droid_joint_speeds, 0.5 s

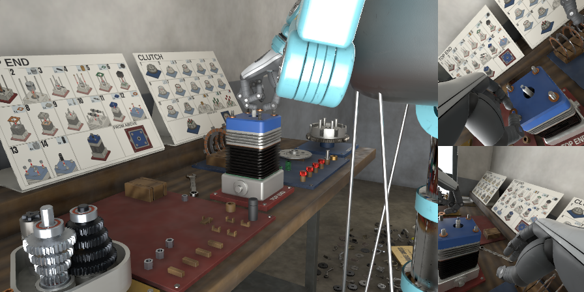R joints 50 4 -28 35 79 -71 -54, 515 -29 210, -32 39 -86, 52 84 19, 21, tips 15 29 125, 21 65 125, 4 65 125. L joints 8 10 -41 116 -24 -102 66, 367 130 201, 0 0 -100, -85 -52 0, 3, tips 18 -34 106, 19 -59 107, 7 -44 63. Torso joints 513. Base. Camera -312 704 340, 80 -55 -23, -57 -82 -1

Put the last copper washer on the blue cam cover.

[0.00, 0.00, 0.00, 0.00, 0.00, 0.00, 0.00, 0.78, 0.000, 0.000, 0.000, 0.000, 0.000, 0.000, 0.000, 0.000, 0.000, -0.02, 0.01, 0.00, -0.01, 0.00, 0.03, 0.01, 1.00, 0.000, 0.000, 0.000, 0.000, 0.000, 0.000, 0.000, 0.000, 0.000, 0.000, 0.000, 0.000, 0.000]
